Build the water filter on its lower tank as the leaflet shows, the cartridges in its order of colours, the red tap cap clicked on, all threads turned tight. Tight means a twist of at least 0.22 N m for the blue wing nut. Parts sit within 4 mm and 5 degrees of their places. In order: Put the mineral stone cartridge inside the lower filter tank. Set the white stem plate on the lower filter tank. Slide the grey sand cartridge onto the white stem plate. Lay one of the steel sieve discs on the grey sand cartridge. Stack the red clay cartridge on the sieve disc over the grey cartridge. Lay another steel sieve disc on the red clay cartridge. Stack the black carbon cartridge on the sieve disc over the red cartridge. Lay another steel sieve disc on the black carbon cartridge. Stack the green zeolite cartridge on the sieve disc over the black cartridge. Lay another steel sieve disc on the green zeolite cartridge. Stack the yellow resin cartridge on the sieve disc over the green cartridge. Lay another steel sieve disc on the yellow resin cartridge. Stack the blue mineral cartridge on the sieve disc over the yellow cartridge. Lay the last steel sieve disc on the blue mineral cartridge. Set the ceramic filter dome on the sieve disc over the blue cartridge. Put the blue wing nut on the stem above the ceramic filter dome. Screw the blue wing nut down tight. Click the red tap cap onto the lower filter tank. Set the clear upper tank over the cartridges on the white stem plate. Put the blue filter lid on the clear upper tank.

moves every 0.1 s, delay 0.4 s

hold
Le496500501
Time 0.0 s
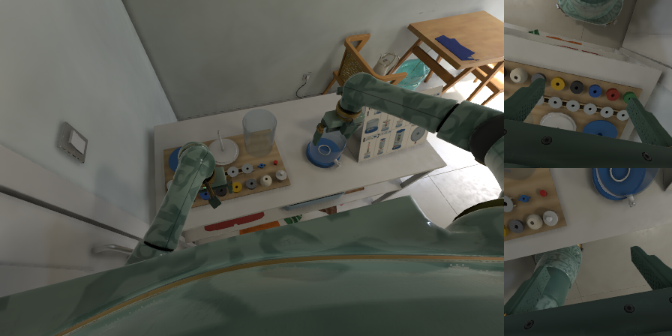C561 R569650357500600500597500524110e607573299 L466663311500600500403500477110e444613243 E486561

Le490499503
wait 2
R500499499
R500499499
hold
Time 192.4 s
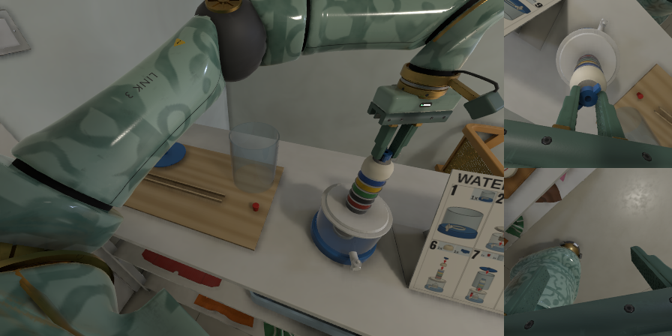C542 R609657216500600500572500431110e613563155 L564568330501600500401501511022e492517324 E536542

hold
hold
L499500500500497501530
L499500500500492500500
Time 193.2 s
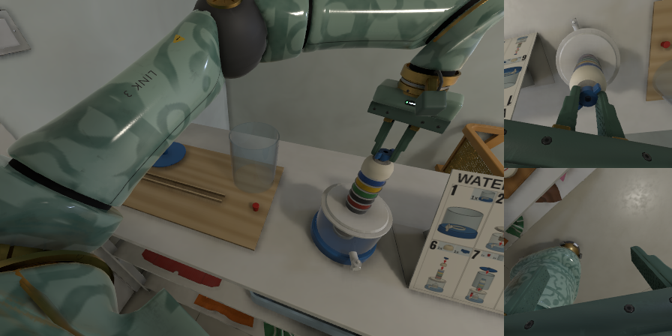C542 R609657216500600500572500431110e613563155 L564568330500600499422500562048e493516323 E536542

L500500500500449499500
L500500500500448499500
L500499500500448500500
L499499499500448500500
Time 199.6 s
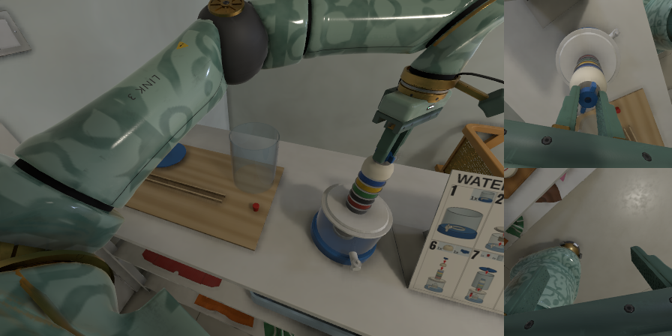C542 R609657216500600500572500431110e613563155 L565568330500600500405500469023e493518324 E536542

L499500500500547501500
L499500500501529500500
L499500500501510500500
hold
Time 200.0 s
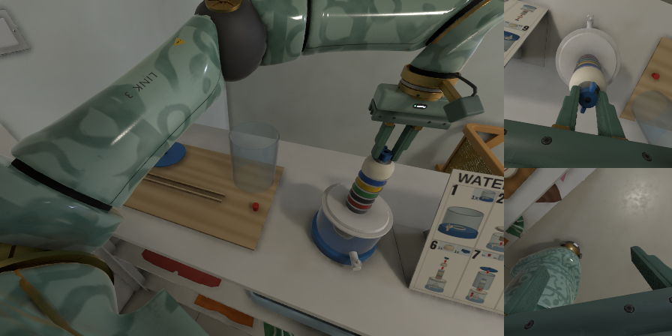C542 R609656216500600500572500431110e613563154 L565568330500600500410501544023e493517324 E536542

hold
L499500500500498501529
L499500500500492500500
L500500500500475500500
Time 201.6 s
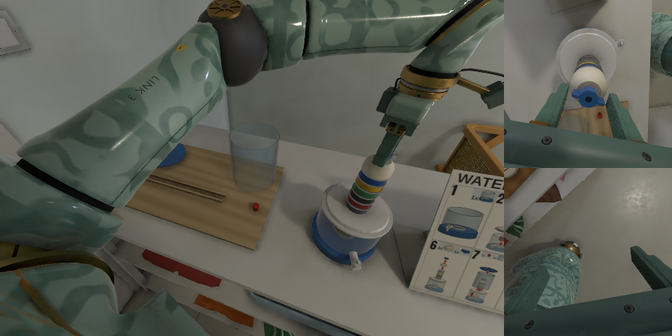C542 R609657216500600500572500431110e613563154 L565569330500600499439500421052e493519324 E536542

L500500500501447500500
L500500500501448500500
L500499499500448499500
L499499499500448499500
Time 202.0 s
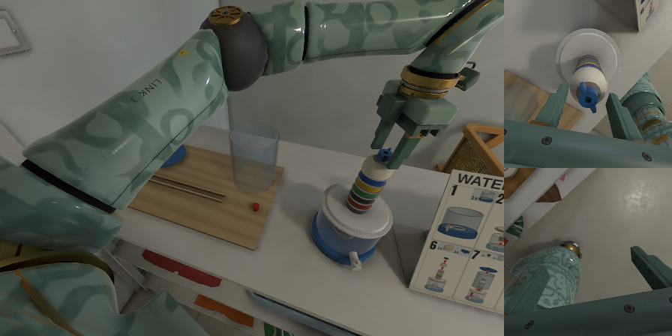C542 R609657216500600500572500431110e613563155 L565568330500600499514499401052e493521325 E536542

L499500500500447500500
L500500500500448500500e503508501
L500499500500448500500
L499500500500448500500
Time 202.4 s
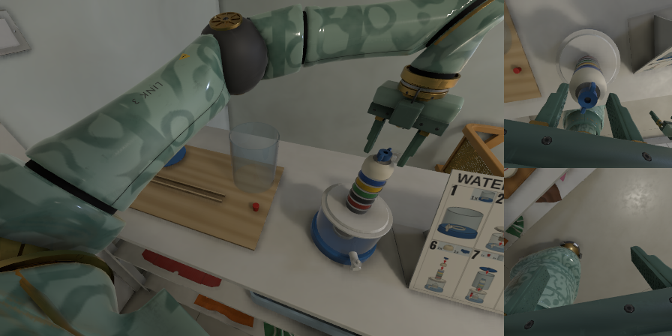C542 R609657216500600500572500431110e613563155 L565568330500600500586499449052e493523326 E536542

L499500499500448500500
L499499499500448500500
L500499500500447500500
L500500500500447499500
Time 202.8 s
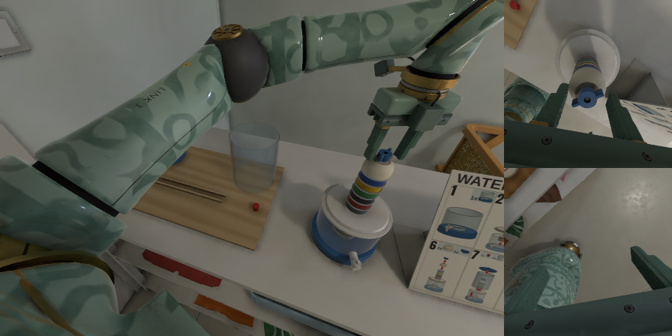C542 R609657216500600500572500431110e613563155 L565569331500600500599500515052e494526326 E536542

L500500499500448499500
L499500499500448500500
L499499500500448500500e502510501
L500499500500448500500
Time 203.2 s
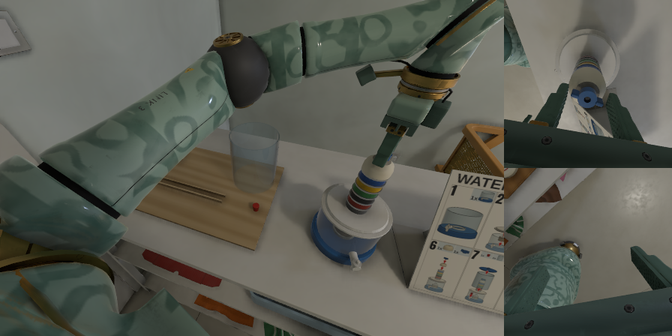C542 R609657216500600500572500431110e613563155 L565569331500600500551500586052e494529327 E536542

L500500500500452500500
L500499499500470500500
L499500498500489500500
hold
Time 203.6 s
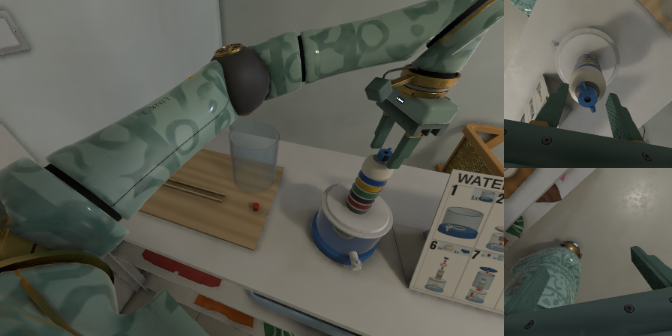C542 R609656216500600500572500431110e613563154 L564568330500600500484500599052e495531327 E536542

hold
L500499500500502500460
L500499500500504500460
L499500500500509500460
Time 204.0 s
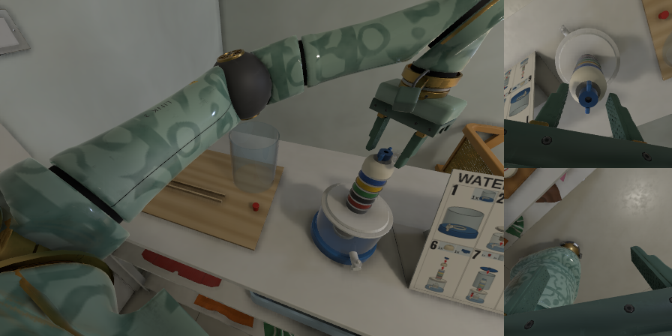C542 R609656216500600500572500431110e613563154 L565568330500600500449500586052e495533327 E536542

L499500500500516500477
L499500500500531500500
L499500500500544500500
L499500500500550500500
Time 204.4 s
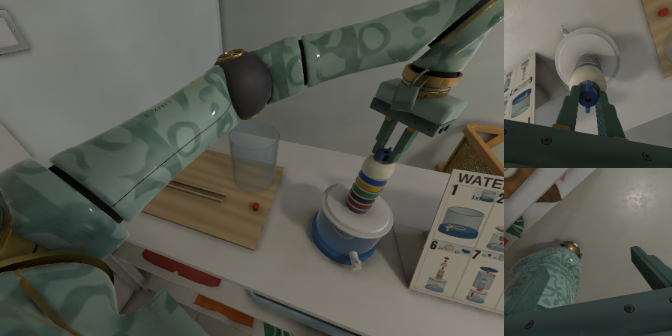C542 R609656216500600500572500431110e613563154 L565568330500600500453500588023e496532327 E536542

L499500500500551500500
L499500501500551500500
L499500501501551500500
L499500501501551500500
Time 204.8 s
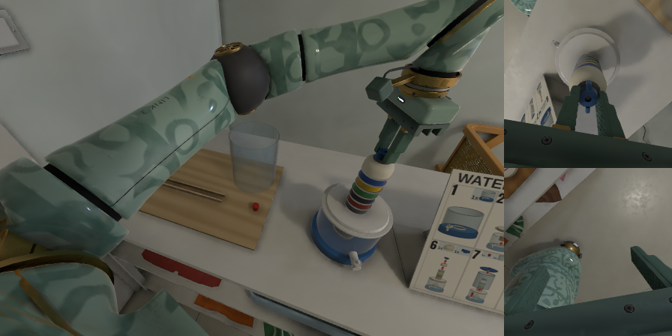C542 R609656216500600500572500431110e613563154 L565568330500600500504500600023e495531327 E536542

L500500501501551500500
L500500501501551500500
L500500501501552500500
L500500501501552500500e501497499
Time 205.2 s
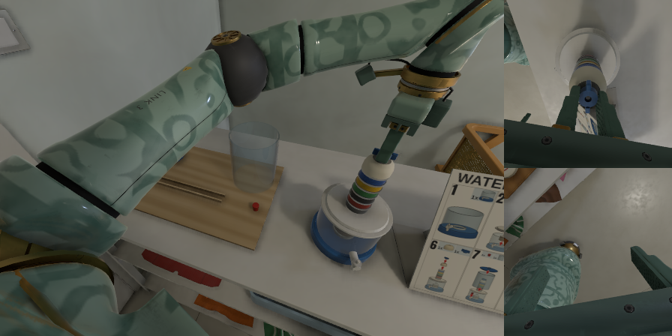C542 R609656216500600500572500431110e613563155 L565568330501600499572500569022e494527327 E536542

L500500501501551500500
L500500501501550500500
L500500500501551500500
L500500500500552500500
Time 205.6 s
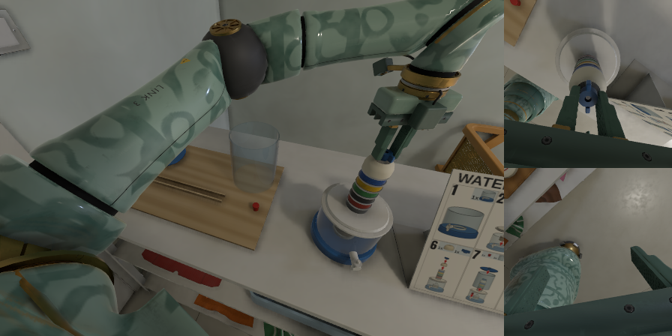C542 R609656216500600500572500431110e613563155 L565568330500600499599499489022e494525326 E536542

L500500500500551500500
L500500500500551500500
L500500500500551500500
L500500500500551500500
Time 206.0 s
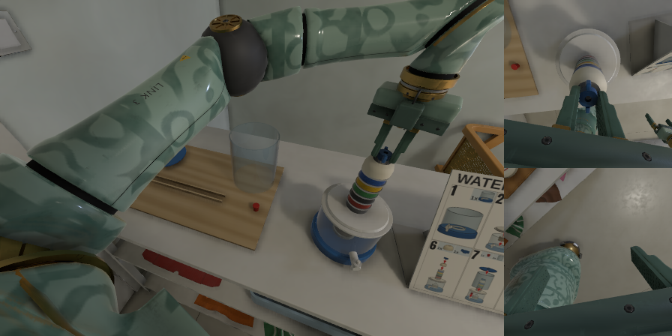C542 R609657216500600500572500431110e613563155 L565569330501600499563499423022e493522325 E536542

L500500499501549500500
L500500499501537500500
L500500499500524500500
L499500500500518500500
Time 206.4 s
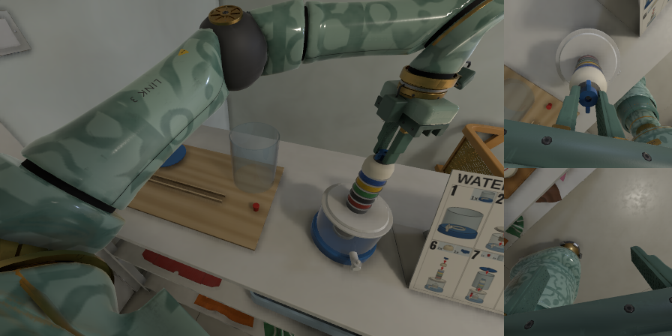C542 R609657216500600500572500431110e613563155 L565569331501600499501499400022e493521325 E536542

L499500500500517500500
L500500500500517500500
L500500500500519500500
L499500499500531500500
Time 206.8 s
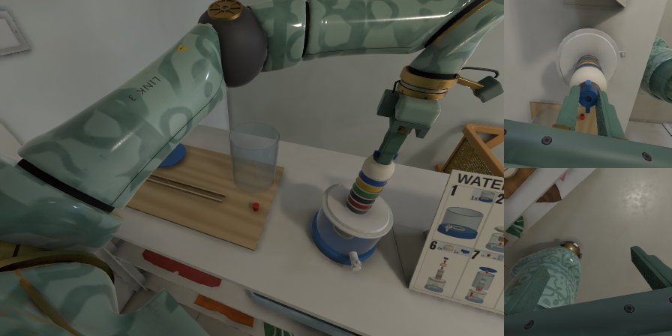C542 R609657216500600500572500431110e613563155 L565569330501600499453500412022e493520325 E536542

L499501499501544500500e500500501
L499501500501550500500
L499501500500550501500
L499501500500551501500
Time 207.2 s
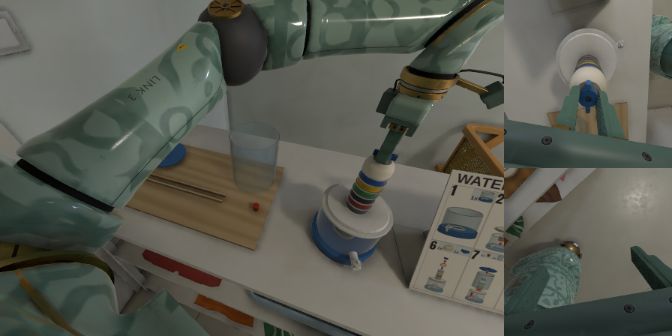C542 R609657216500600500572500431110e613563155 L565569330501600499424500435022e493519324 E536542

L499501500500551500500
L499501500500552500500
L499501500501548500500
L499501500501530500500
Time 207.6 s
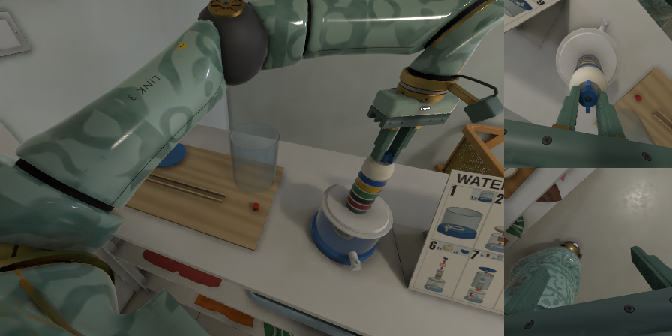C542 R609657216500600500572500431110e613564155 L565569331500600499400500495022e493519324 E536542

L499501500500511501500
hold
hold
L499500500500497500530
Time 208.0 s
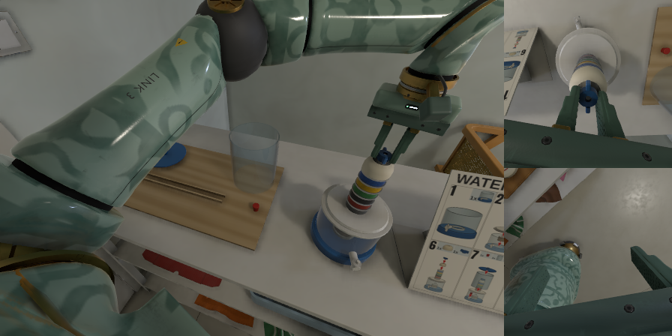C542 R609657216500600500572500431110e613564155 L565569331501600500422501562022e493517324 E536542

L499500500500491500500
L499500500500474500500
L499499500500458500500
L499499500500449500500
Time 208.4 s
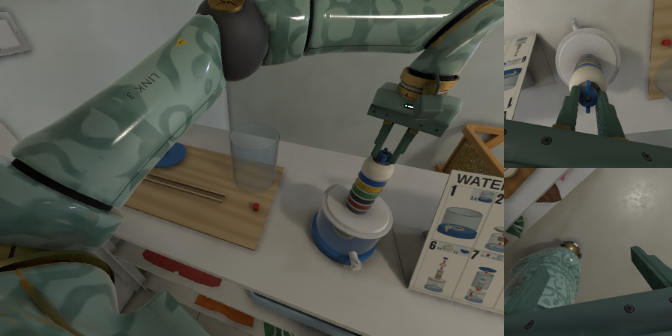C542 R609657216500600500572500431110e613564155 L565569330500600500425501566022e493517323 E536542

L500499500500448500500e501506502
L500499500500448500500
L500500500500448500500
L499499499500448499500
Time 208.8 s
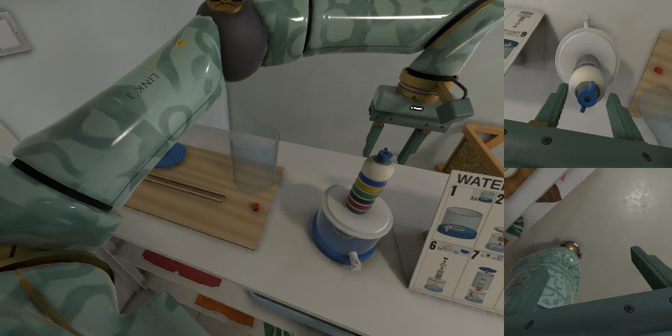C542 R609657216500600500572500431110e613564155 L565569331500600500401500516052e493518324 E536542

L499499499500448499500
L500499500500448500500
L500500500500448500500
L500500500500449500500
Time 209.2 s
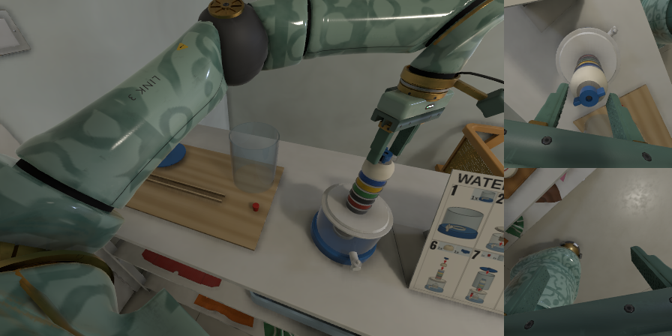C542 R609657216500600500572500431110e613563154 L565569330500600499414500449052e493519324 E536542

L499500500500448500500
L499499500500448500500
L500499499500448500500
L500500499500447500500
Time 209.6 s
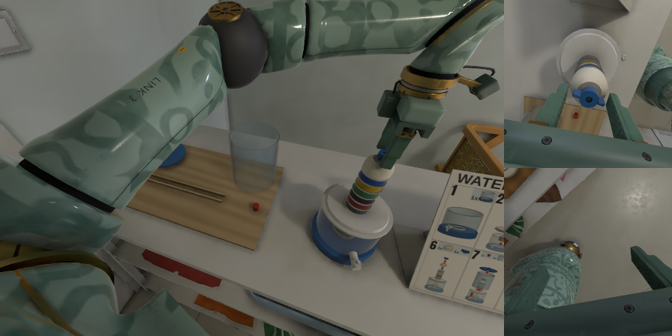C542 R609657216500600500572500431110e613563155 L565569331500600499484499401052e493520325 E536542

L500500500500448500500e500508502
L499499500500448500500
L499500500500448500500
L500500499500448500500
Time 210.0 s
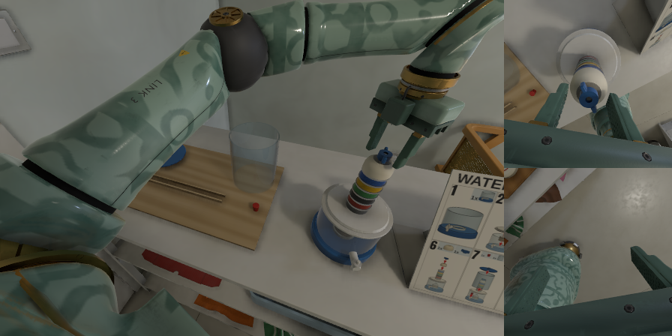C542 R609657216500600500572500431110e613563155 L565569330500600499551499414052e493521325 E536542

L500499499500448500500
L499499500500448500500
L499500500500448500500
L500500500500448500500
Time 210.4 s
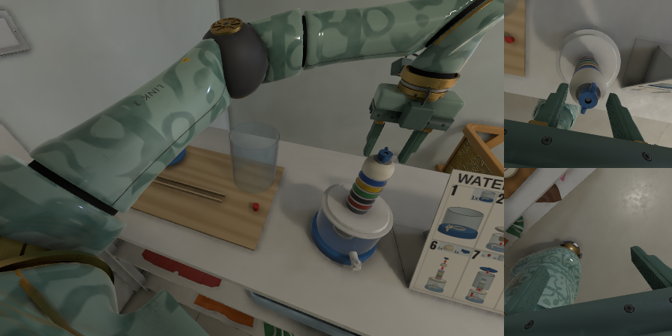C542 R609657216500600500572500431110e613563154 L565569330500600499597500475052e494524326 E536542

L500499499500447500500
L499500499500447500500e501510502
L499500499500449500500
L500500500500448500500
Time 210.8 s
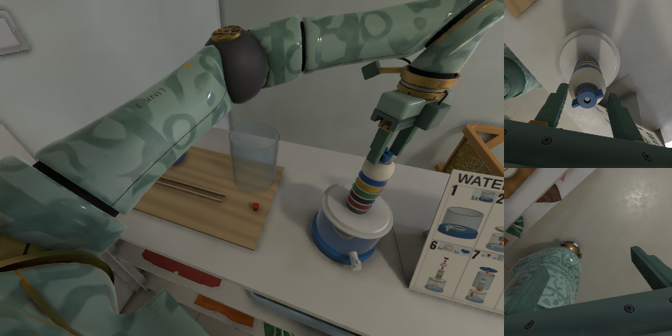C542 R609657216500600500572500431110e613563154 L565568331500600499581500559052e494526326 E536542

L500499500500448500500
L500499499500448500500
L499500499500452500500
L499500500500470500500
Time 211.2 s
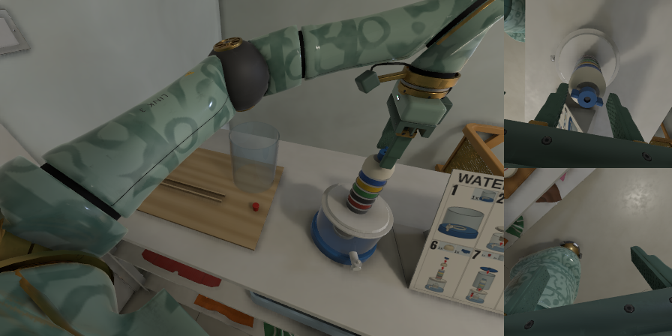C542 R609656216500600500572500431110e613563154 L565568330500600499524500597052e494529327 E536542

L499499500500489500500
hold
hold
hold
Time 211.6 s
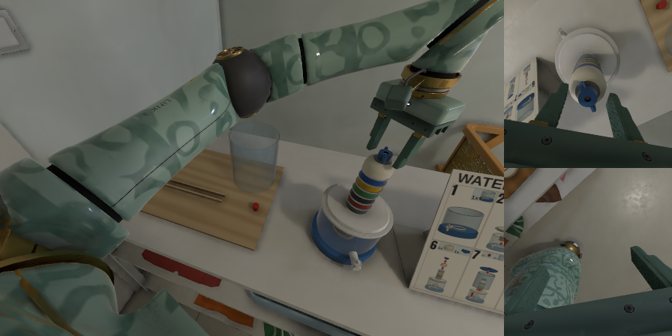C542 R609656216500600500572500431110e613563154 L565568330500600500454500589052e495532327 E536542

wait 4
L499500499500502500460
L499500499500504500460
L499499500500509500460
L500499500500516500477
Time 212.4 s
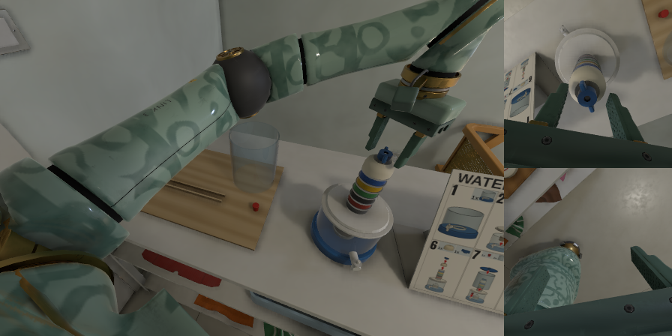C542 R609656216500600500572500431110e613563154 L565568330500600500451500587052e495532327 E536542

L500499500500529500500
L500499500500542500500
L499499500500548500500
L499499500500549500500
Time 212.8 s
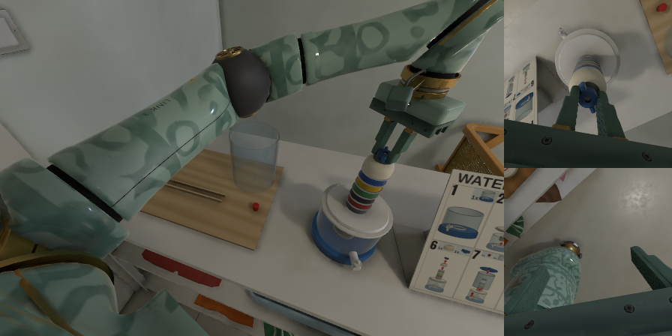C542 R609656216500600500572500431110e613563154 L564568330500600500460500592023e495532327 E536542

L499499500500549500500
L499499500500550500500
L499500499501549500500e499496500
L499501499501549500500
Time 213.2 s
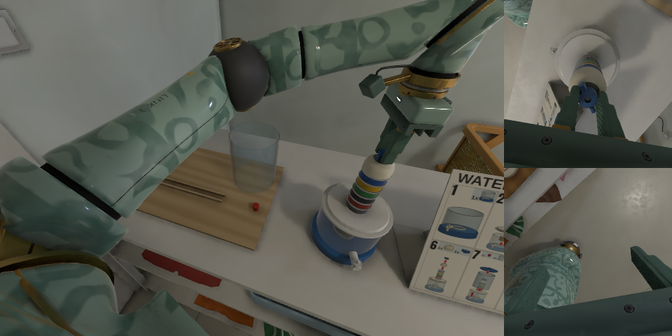C542 R609656216500600500572500431110e613563154 L564568330500600500530500595023e494528327 E536542

L499502500501550500500
L499503500500549500500
L499504500500550500500
L499505500501548500500
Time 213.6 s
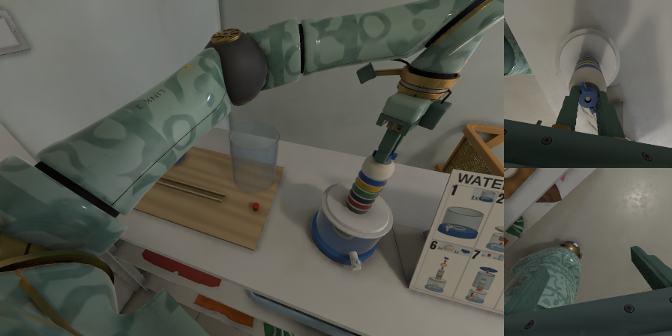C542 R609656216500600500572500431110e613563154 L564569330500600500582500557023e494527327 E536542

L499505500501539500500
L499505500500530501500
L499505500500526501500
L499505500500524501500
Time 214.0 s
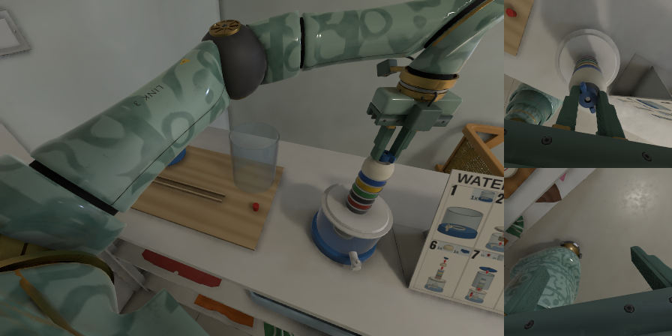C542 R609657216500600500572500431110e613563155 L565569330501600500599499486023e493524326 E536542

L499505500500524501500
L499505500500525501500
L499505500500525501500
L498505500500525501500
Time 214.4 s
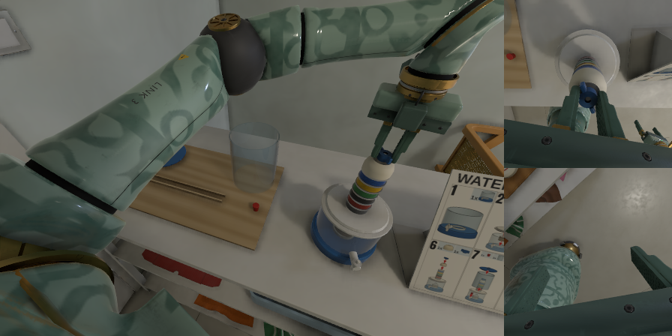C542 R609657216500600500572500431110e613563155 L565569330501600500583499444022e493523326 E536542

L498505500501524500500
L499505500501524500500e500504502
L499505500500525501500
L499505500500526501500
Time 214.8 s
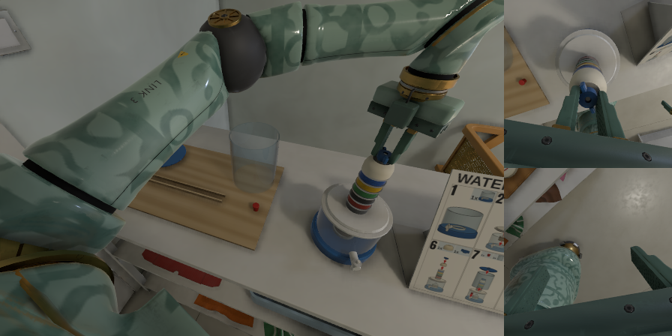C542 R609657216500600500572500431110e613563155 L565569330501600500557499418022e493522326 E536542

L499505501500525501500
L499505501500524501500
L499505501500515501500
hold
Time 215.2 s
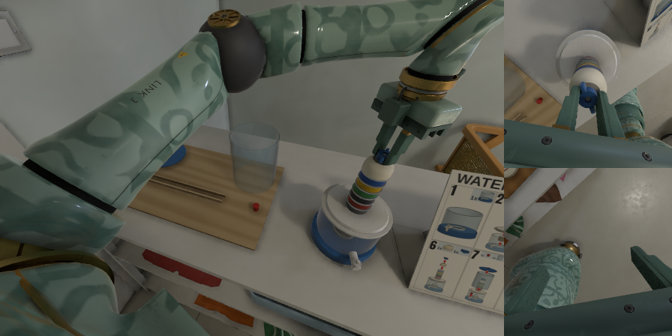C542 R609657216500600500572500431110e613563155 L565569330501600500524500403022e493522326 E536542

hold
L499502501
L499500501500500500500
L499499500
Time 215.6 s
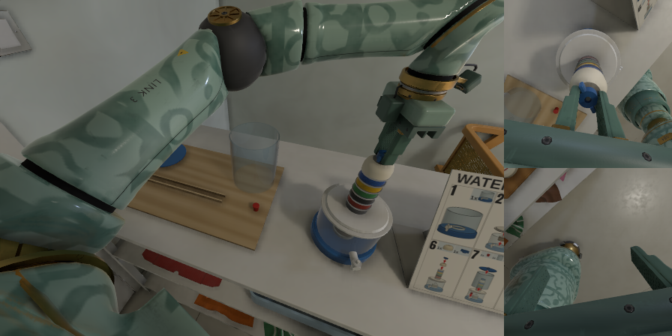C542 R609657216500600500572500431110e613563155 L565569330501600500498500400023e493521326 E536542

L499499500
hold
hold
L499499500500500500529
hold
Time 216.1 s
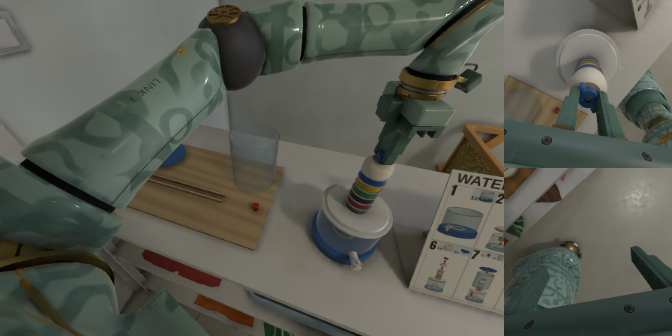C542 R609657216500600500572500431110e613563155 L565569330501600500498500400023e493521325 E536542

hold
hold
L499492500
L499478500
L492471502501494501500
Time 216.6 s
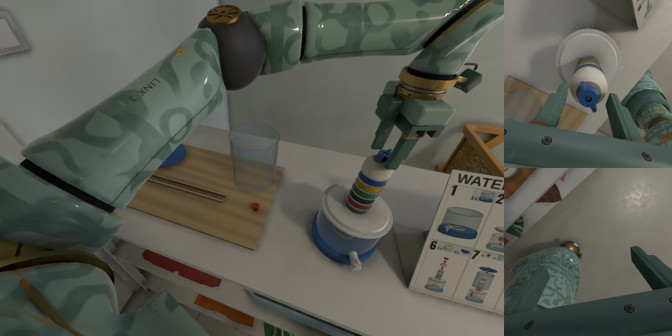C542 R609657216500600500572500431110e613563155 L565569330501600500498500400052e493521325 E536542

L480474505502485502500
L466485510502474502500
L454498514503463502500
L451516515505457502500
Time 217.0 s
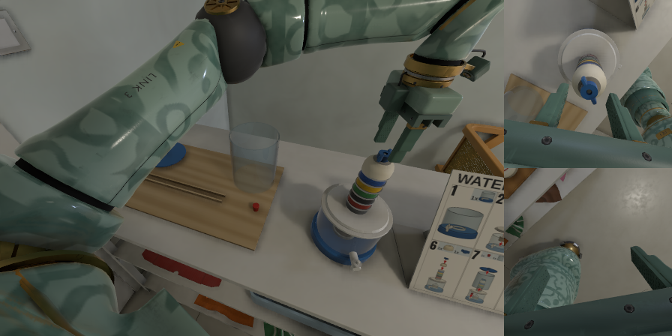C542 R609657216500600500572500431110e613563155 L563561331500600500501500400052e492516324 E536542

L456536513506454502500
Re500500499 L463549511506454502500e471533522
L466553511507455501500
L466555510507455500500
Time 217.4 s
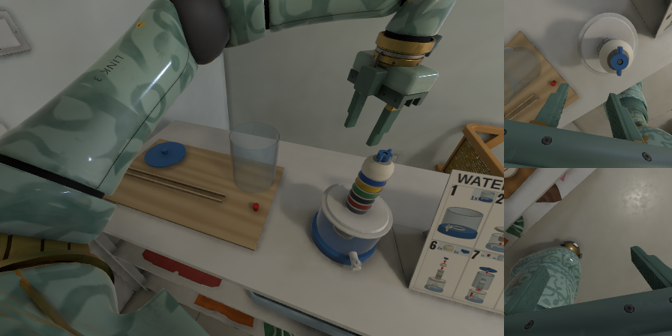C542 R609657216500600500572500431110e613563155 L548559335497600504542505409052e481513329 E536542

L467553509508456499500
L467554510509455499500
L467554510510455498500
L468553510510456498500
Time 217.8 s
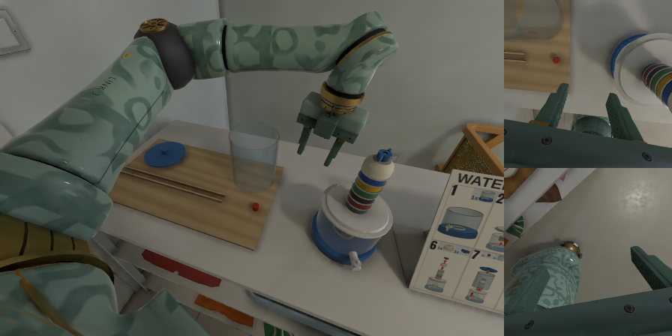C542 R609657216500600500572500431110e613563154 L532580340490599510590513458052e467525338 E536542

L467553509511456497500
L471547508511461497500
L476540507509467497500
L484525505506479498500
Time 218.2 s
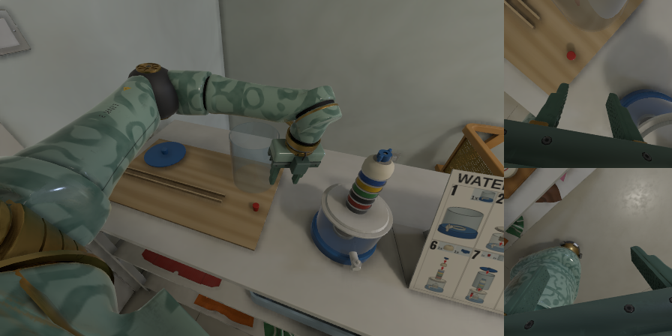C542 R609657216500600500572500431110e613563154 L516607346483597515594511534052e454545342 E536542

L492511502503491499500
L499502499501498500500
hold
L500499500
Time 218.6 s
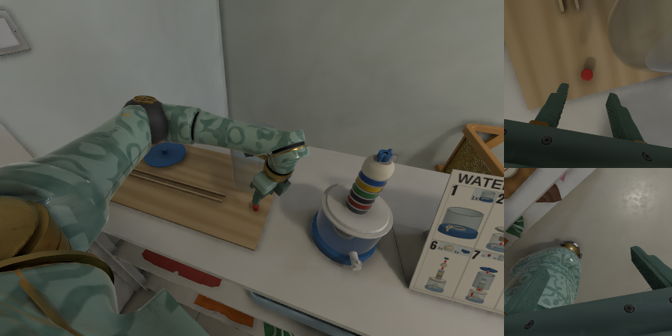C542 R609656216500600500572500431110e613563154 L505624349478596519567501574052e447557341 E536542

hold
L499501500500500500488
L498509502
L496519505
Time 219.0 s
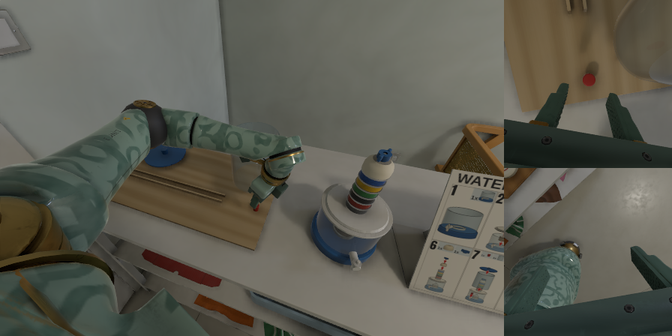C542 R609657216500600500572500431110e613563154 L505625349478596519566500575052e447557341 E536542

L494522506
L494521505
L496518503
L497515502
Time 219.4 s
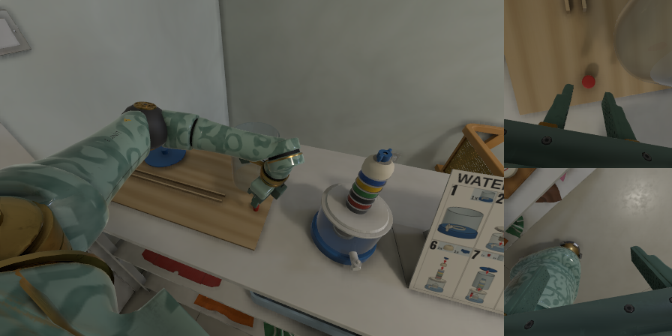C542 R609657216500600500572500431110e613563154 L504627350478596519566500575040e447558341 E536542

L498509502
hold
hold
hold
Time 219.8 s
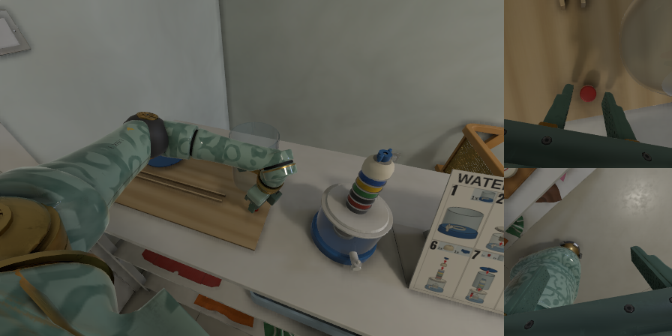C542 R609657216500600500572500431110e613563154 L502636352478596519566500575040e446563340 E536542

L500499500500500500460
hold
hold
hold
L500490497
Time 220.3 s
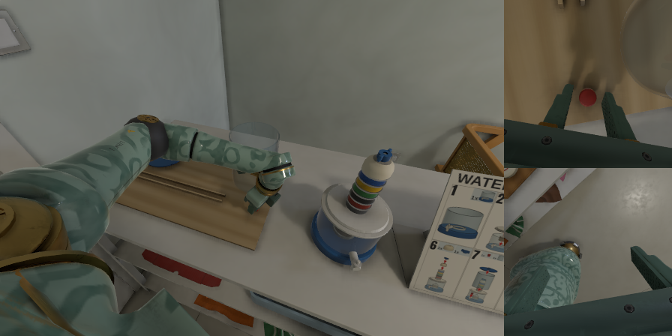C542 R609657216500600500572500431110e613563154 L502638352478596519566500575040e445564340 E536542

L502473494500501500500
L509465482500508500500
L519468465500518500500
L526475452500525501500
